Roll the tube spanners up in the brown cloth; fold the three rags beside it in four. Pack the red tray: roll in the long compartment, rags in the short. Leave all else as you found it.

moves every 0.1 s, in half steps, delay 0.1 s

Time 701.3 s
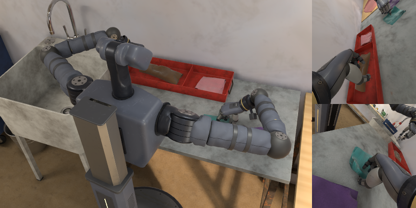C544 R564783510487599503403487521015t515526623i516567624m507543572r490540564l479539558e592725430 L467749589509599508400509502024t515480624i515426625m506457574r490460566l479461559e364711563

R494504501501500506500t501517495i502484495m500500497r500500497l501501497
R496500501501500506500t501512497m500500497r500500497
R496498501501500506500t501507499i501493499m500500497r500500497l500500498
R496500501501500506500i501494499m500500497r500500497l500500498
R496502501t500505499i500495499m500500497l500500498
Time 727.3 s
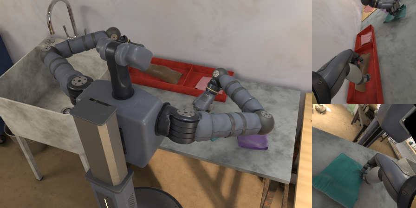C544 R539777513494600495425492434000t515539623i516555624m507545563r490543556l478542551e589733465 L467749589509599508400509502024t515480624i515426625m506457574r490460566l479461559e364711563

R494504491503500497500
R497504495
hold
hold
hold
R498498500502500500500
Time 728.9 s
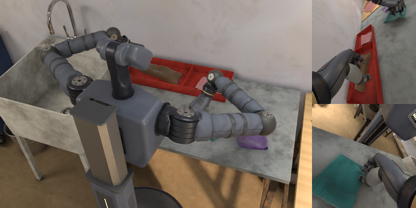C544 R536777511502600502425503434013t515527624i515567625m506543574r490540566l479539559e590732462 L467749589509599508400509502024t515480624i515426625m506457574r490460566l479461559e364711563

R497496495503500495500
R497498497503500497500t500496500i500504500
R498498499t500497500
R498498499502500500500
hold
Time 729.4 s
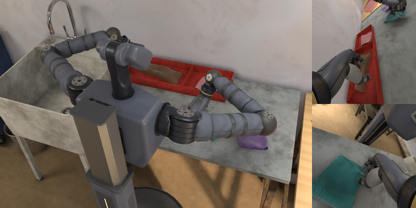C544 R535777510505600505425507434021t515522624i516572625m506543574r490540566l479539559e590731462 L467749589509599508400509502024t515480624i515426625m506457574r490460566l479461559e364711563

hold
R502486500498500500500t500498500i499502500
R504472501497500503500t500496500i499504500
R507468502497500503500
R509472504497500503500t500497500i500503500
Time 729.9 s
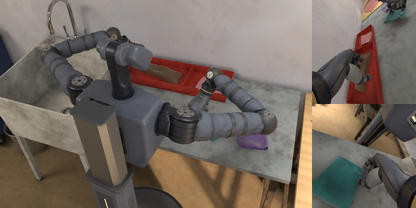C544 R536773510504600504425505434025t515519624i515575625m506543574r490540566l479539559e590730462 L467749589509599508400509502024t515480624i515426625m506457574r490460566l479461559e364711563

R515476504495500505500
R522480505495500505500
R529482509495502505500
R533484510495504505500
R538488513495506505500
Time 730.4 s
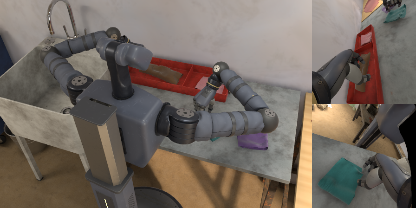C544 R542767512499600499424499435028t515517624i515577625m506543574r490540566l479539559e591728462 L467749589509599508400509502024t515480624i515426625m506457574r490460566l479461559e364711563

R540492513495506505500
R540496513497506505500
R536498512497506503500
R522498505
hold
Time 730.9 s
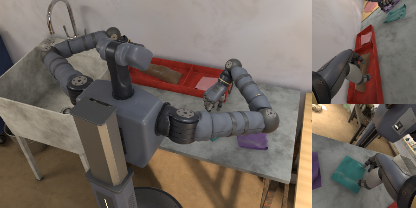C544 R552765515494600495421493440028t515517624i515577625m506543574r490540566l479539559e591727461 L467749589509599508400509502024t515480624i515426625m506457574r490460566l479461559e364711563

R500500500
hold
R500502500t500499500i500501500
R506508501505502503500
R515518501510504508500
R520524499514506509500
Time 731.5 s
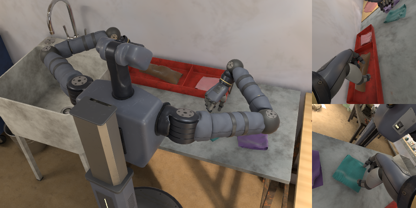C544 R553767515492600499420493441029t515516624i515577625m506543574r490540566l479539559e591728458 L467749589509599508400509502024t515480624i515426625m506457574r490460566l479461559e364711563

R523526501515506511500e506504464
R523528501515506513500e506500464
R521528501517506510500
R518524500514506509500
R514520499512504507500
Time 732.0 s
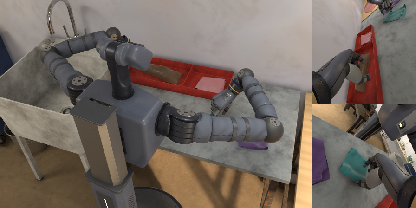C544 R559774516483597515417494444029t515516624i515577625m506543574r490540566l479539559e592729449 L467749589509599508400509502024t515480624i515426625m506457574r490460566l479461559e364711563

R508512500507502504500
hold
hold
hold
R500504500
R502510500502500500500
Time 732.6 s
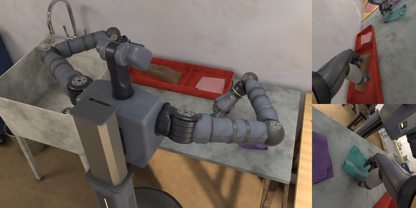C544 R560776516481596518417494445029t515516624i515577625m506543574r490540566l479539559e592729447 L467749589509599508400509502024t515480624i515426625m506457574r490460566l479461559e364711563

R502516500
R500518500501502498500
R500518500
R500516500
R502516500
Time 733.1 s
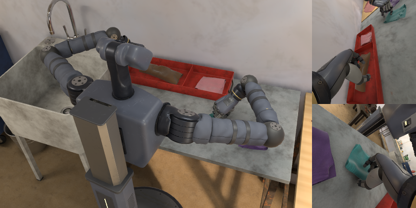C544 R560780516482596519416495446029t515516624i515577625m506543574r490540566l479539559e592730447 L467749589509599508400509502024t515480624i515426625m506457574r490460566l479461559e364711563

R502514500501500498500
R500508500
hold
hold
Rt500501500i500499500
R498500499499500502500t500503500i500497500
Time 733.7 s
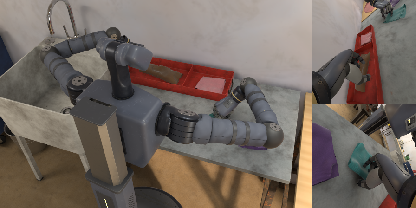C544 R561783517483597520416497446029t515516624i515577625m506543574r490540566l479539559e592731447 L467749589509599508400509502024t515480624i515426625m506457574r490460566l479461559e364711563

R496500499t501505500i501496500m500500499
R496500499t500503500i500497500m499500500
R495500497i500497500m500500499
R497500497t500506499i500494499m500500498r500500498l500500498
R497500497500498502500t501509499i501491499m500500497r500500497
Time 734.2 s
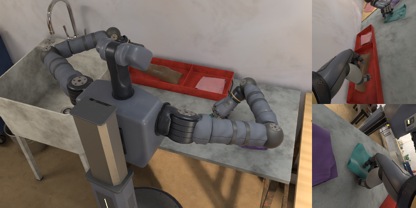C544 R560783516482596519416496446024t515520624i515574625m506543574r490540566l479539559e592731446 L467749589509599508400509502024t515480624i515426625m506457574r490460566l479461559e364711563

R495500497m500500497l501500497
R495500497498500500500t500506499i500494499m500500497r500500497
Rt500505499i500495499m500500497r500500497l501501497
R498498499m500500497
R495498497t500503500i500496500m500500497r500500497l500500498
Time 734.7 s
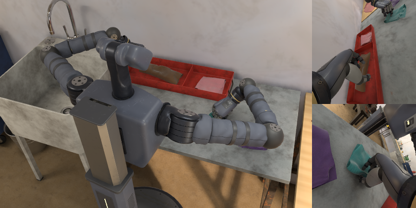C544 R559783515481596519417495445009t515530623i516564624m506543569r490540562l479539556e592732446 L467749589509599508400509502024t515480624i515426625m506457574r490460566l479461559e364711563

Rt500503500i500497500m500500497l500500498
R498500499t500503500i500497500m500500497r500501497l500500498
R498500499t500504500i500497500l500501498
R498500499i500497500m500501498
Rt500504499i500496499r499501499l500501499
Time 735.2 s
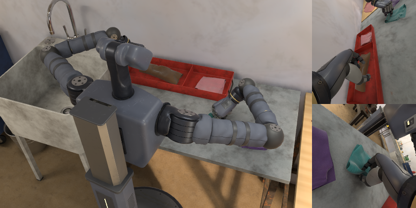C544 R558783515481596519417495445001t516535623i516559624m506543564r490541557l479540552e592732446 L467749589509599508400509502024t515480624i515426625m506457574r490460566l479461559e364711563

R500500498t500502500i500498500l500501499
Rt500500501i500500501m500501501l500501500
Rt500498501i500502501m500500503r500500502l500500502
Ri500501500m500500504r500500503l501499503
Rm500499504r500499504l501499503
Rm500500504r500499503l501499503
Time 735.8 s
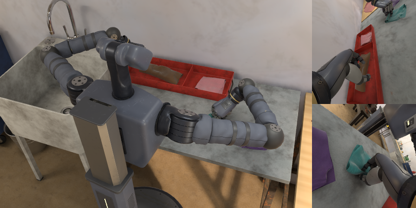C544 R558783515481596519417495445002t515535623i516559625m506544566r490542559l478541553e592732446 L467749589509599508400509502024t515480624i515426625m506457574r490460566l479461559e364711563

R500500500500500502500t500503500i500497500m500500503r500500503
R500500500499500502500t500507499i500493499m500501500r500501500l500500499
R500500500497500503500i501493498m500500497r500501497
R500498502497500505500t500506498
Ri501496499m500500497l500501498
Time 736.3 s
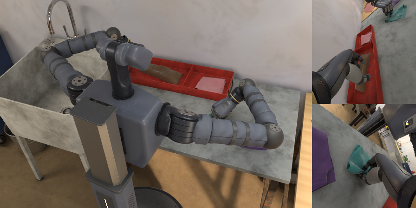C544 R558783515480596518417492445000t515538623i516555624m507544568r490542561l478540555e592732446 L467749589509599508400509502024t515480624i515426625m506457574r490460566l479461559e364711563

Rm500500497r500501497l500501498
Rl500501498
Rm500501498l500501498
Rt500505499r500501499
Rm500501499
hold
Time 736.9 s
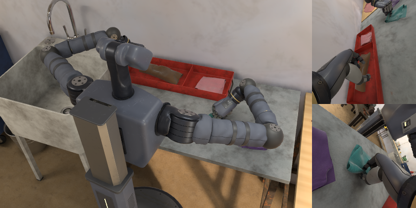C544 R558782515478596517417491445000t515539623i516554624m507545563r490543556l478542551e592732446 L467749589509599508400509502024t515480624i515426625m506457574r490460566l479461559e364711563

Ri500495498
Rt500505498
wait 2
R500492498
R498486499500502500500
R497480497
R497478497500502500500
R498476499
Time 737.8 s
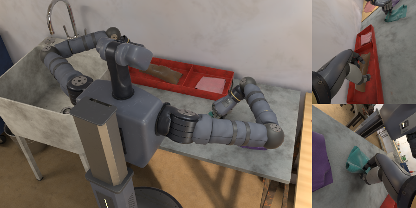C544 R557778514479596517416491446000t515539623i516554624m507545563r490543556l478542551e592731445 L467749589509599508400509502024t515480624i515426625m506457574r490460566l479461559e364711563

R496476499500502500500
R495476497
R497476497500502500500
R498478499
R498484499500502500500
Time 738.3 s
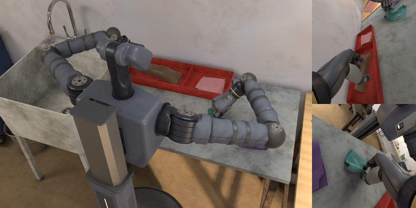C544 R556772514479596518415491448000t515539623i516554624m507545563r490543556l478542551e593729445 L467749589509599508400509502024t515480624i515426625m506457574r490460566l479461559e364711563

R498492499
hold
R500498500
hold
R500500500
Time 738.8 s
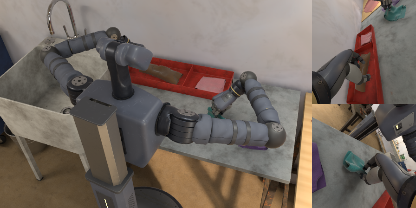C544 R556771514479596518415491448000t515539623i516554624m507545563r490543556l478542551e593728444 L467749589509599508400509502024t515480624i515426625m506457574r490460566l479461559e364711563

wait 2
R498486499500502500500
R495470497500504498500
R493460498501504498500
R491460498501506498500e504478493
R490460500500508500500
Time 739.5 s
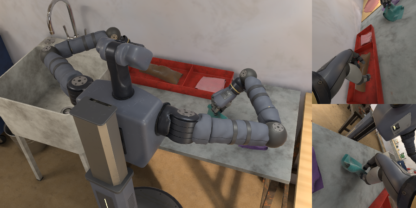C544 R555764513481596519413493451000t515539623i516554624m507545563r490543556l478542551e593725443 L467749589509599508400509502024t515480624i515426625m506457574r490460566l479461559e364711563

R488458503500510500500
R489458505500510500500
R488458509500512500500
R487458515500518500500
R485456522500522500500
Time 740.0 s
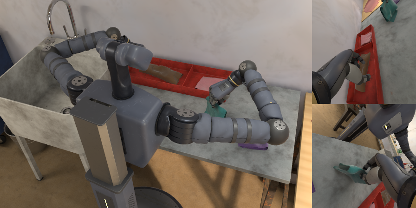C544 R552753515484596521409493460000t515539623i516554624m507545563r490543556l478542551e594722444 L467749589509599508400509502024t515480624i515426625m506457574r490460566l479461559e364711563

R485456530500526500500
R484458537500528500500
R482460544500530500500
R483464547502530500500
R483474549502528500500
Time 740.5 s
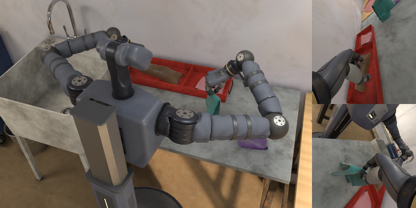C544 R548742524489597524402493483000t515539623i516554624m507545563r490543556l478542551e594720448 L467749589509599508400509502024t515480624i515426625m506457574r490460566l479461559e364711563

R483482547500526502500
R480488546500522502500e497490530
R480492546502520500500
R481494548502518500500
R481494548500518500500
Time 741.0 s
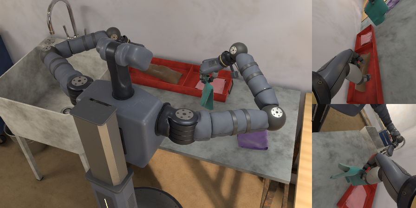C544 R543737539495596526401493508000t515539623i516554624m507545563r490543556l478542551e593717459 L467749589509599509400509502024t515480624i515426625m506457574r490460566l479461559e364711563

R483496549500518500500
R483496549502516500500
R483496547502514500500
R481496548500514500500
R483496549500514500500
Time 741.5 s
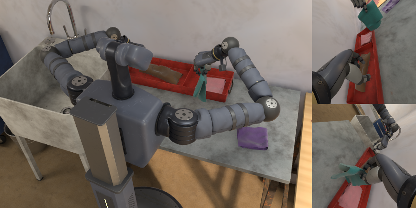C544 R538736552499596526403493523000t515538623i516554624m507545563r490543556l478542551e590716470 L467749589509599509400509502024t515480624i515426625m506457574r490460566l479461559e364711563

R483496547502512500500
R484498545502510500500e487488532
R484498545500508500500
R486498543500508500500
R485500541502506500500
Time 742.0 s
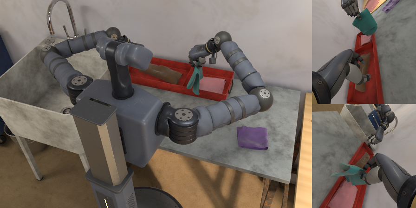C544 R534735565502597526406493533000t515538623i516554624m507545563r490543556l478542551e586714480 L467749589509599509400509502024t515480624i515426625m506457574r490460566l479461559e364711563

R489500538502506500500
R489498531
R492498518500502500500
hold
hold
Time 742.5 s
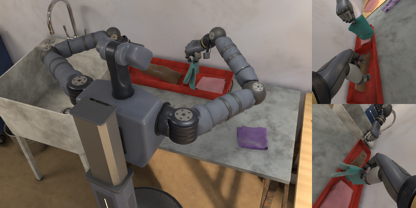C544 R531735574503597526407493536000t515538623i516554624m507545563r490543556l478542551e583713486 L467749589509599508400509502024t515480624i515426625m506457574r490460566l479461559e364711563

R502500500
hold
hold
hold
hold
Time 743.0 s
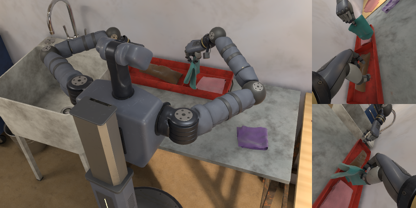C544 R531735574503596526407493536000t515538623i516554624m507545563r490543556l478542551e583713486 L467749589509599508400509502024t515480624i515426625m506457574r490460566l479461559e364711563

hold
hold
hold
hold
hold
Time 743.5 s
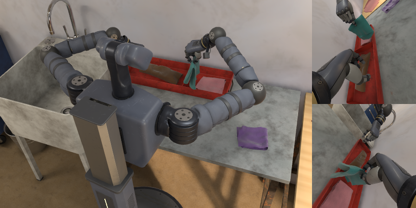C544 R531735574503596526407493536000t515538623i516554624m507545563r490543556l478542551e583713486 L467749589509599508400509502024t515480624i515426625m506457574r490460566l479461559e364711563

hold
hold
hold
hold
hold
hold
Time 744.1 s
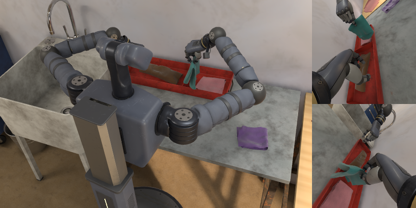C544 R531735574503596526407493536000t515538623i516554624m507545563r490543556l478542551e583713486 L467749589509599508400509502024t515480624i515426625m506457574r490460566l479461559e364711563

hold
hold
hold
hold
R495498512
R488498526
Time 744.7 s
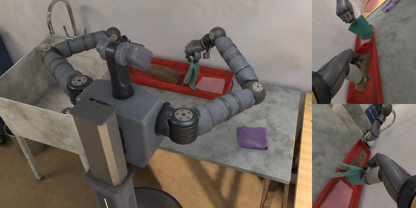C544 R531735574503596526407493536000t515538623i516554624m507545563r490543556l478542551e582713487 L467749589509599508400509502024t515480624i515426625m506457574r490460566l479461559e364711563

R481500533
R478500538
R479500540
R479500542
R478500544502500500500
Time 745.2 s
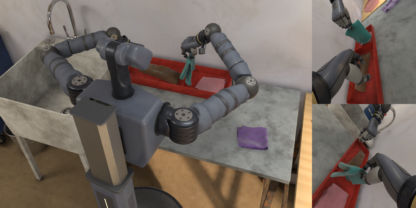C544 R526735584503597526407493536000t515538623i516554624m507545563r490543556l478542551e575712497 L467749589509599508400509502024t515480624i515426625m506457574r490460566l479461559e364711563

R478500544
R479500542
R480498538e470488530
R483498533e472488527
R486498528e472492521
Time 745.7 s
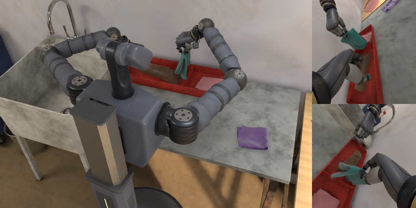C544 R520735596503596526407493536000t515538623i516554624m507545563r490543556l478542551e566710506 L467749589509599508400509502024t515480624i515426625m506457574r490460566l479461559e364711563

R492500516
R497500505
hold
hold
hold
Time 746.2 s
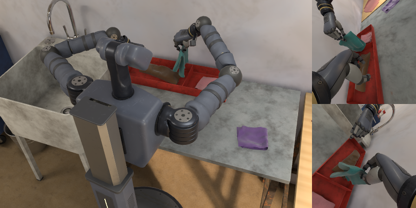C544 R519735599503596527407493536000t515538623i516554624m507545563r490543556l478542551e564710508 L467749589509599508400509502024t515480624i515426625m506457574r490460566l479461559e364711563

hold
R502508500
R502518500
R503522497
R505522497
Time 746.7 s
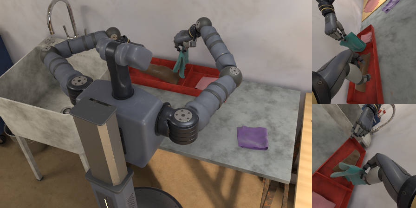C544 R519738599503596527407493536000t515538623i516554624m507545563r490543556l478542551e564712507 L467749589509599508400509502024t515480624i515426625m506457574r490460566l479461559e364711563

R505522497
R507524496
R513524495
R519522493
R523520492500500502500
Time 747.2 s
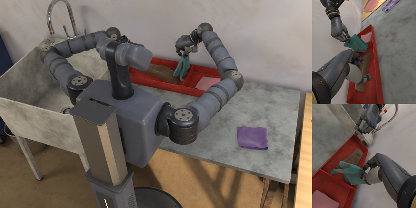C544 R522744598503596527407493536000t515538623i516554624m507545563r490543556l478542551e566716505 L467749589509599508400509502024t515480624i515426625m506457574r490460566l479461559e364711563

R522522490
R524522490500500502500
R524520490
R524520490500500502500
R526520490501500504500
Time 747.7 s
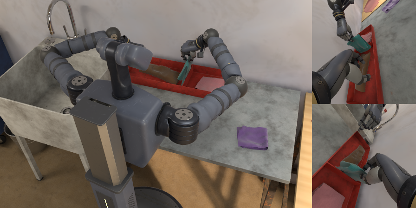C544 R528750595502596527407491536000t515538623i516554624m507545563r490543556l478542551e570720501 L467749589509599508400509502024t515480624i515426625m506457574r490460566l479461559e364711563

R526520490501500504500e516508482
R524518490e514508482
R525516492502500501500e512512483
R523518492501500504500
R522518490501500504500
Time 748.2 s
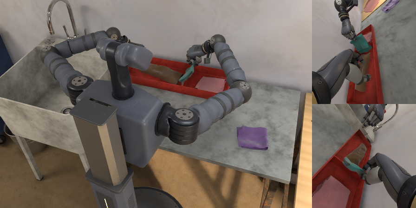C544 R535755593499596529408488536000t515538623i516554624m507545563r490543556l478542551e574724496 L467749589509599508400509502024t515480624i515426625m506457574r490460566l479461559e364711563

R520518491
R521516493500500502500
R519514493500500502500
R515512492500500502500
R513512495500500502500
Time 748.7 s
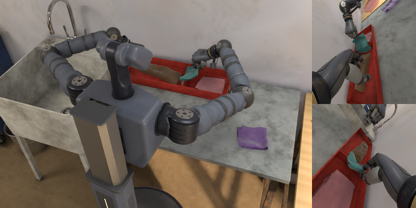C544 R540760591497596529408486536000t515538623i516554624m507545563r490543556l478542551e575726494 L467749589509599508400509502024t515480624i515426625m506457574r490460566l479461559e364711563

R509508496
hold
hold
hold
hold
